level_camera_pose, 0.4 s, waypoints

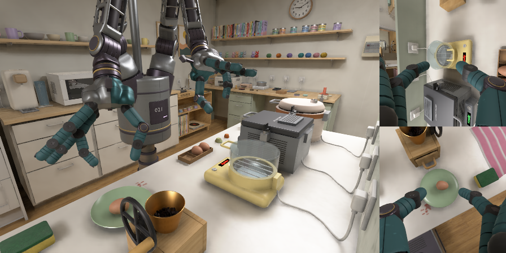R -220 266 524, 16 84 -51, -93 -6 -37, 84, tips 0 -58 232, 37 164 207, 0 55 234, -37 162 209. L 99 154 752, 21 67 -71, -54 69 48, 69, tips 0 50 232, 37 -156 214, 0 -48 234, -37 -156 214. Camera 436, 0 33 95, 100 1 0
R445567381516584449407494463084t500500500i500500500m500500500r500500500 L525539438521567429446569548069t500500500i500500500m500500500r500500500

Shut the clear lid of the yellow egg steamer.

R445567381516584448407494463085r500504496 L524538438521567429446569548069i500489490r500489490
